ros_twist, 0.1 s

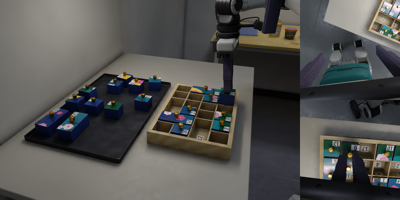R 219 -398 99, -10 7 -99, 55 83 0, 12. L 301 -53 362, 0 0 -100, 0 -100 0, 128. Base. Camera 614 337 484, -16 -86 -48, -98 18 -1

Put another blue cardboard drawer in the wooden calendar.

right_twist: {linear: {x: -0.002, y: 0.000, z: -0.028}, angular: {x: 0.00, y: 0.00, z: 0.00}}
right_gripper: {position: 0.000}
left_twist: {linear: {x: 0.000, y: 0.000, z: 0.000}, angular: {x: 0.00, y: 0.00, z: 0.00}}
left_gripper: {position: 0.128}
cmd_vel: {linear: {x: 0.000, y: 0.000}, angular: {z: 0.00}}
